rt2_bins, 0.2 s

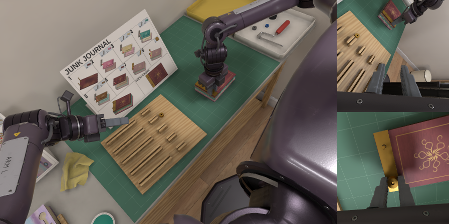R 411 -232 56, 1 0 -100, -19 -98 0, 17. L 496 133 249, -32 -76 -57, -71 -21 67, 26. Base. Camera 119 250 831, 41 -33 -85, -77 -63 -13

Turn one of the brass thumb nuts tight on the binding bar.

0 128 128 129 129 128 128 193 128 128 128 128 128 128 194 128 128 128
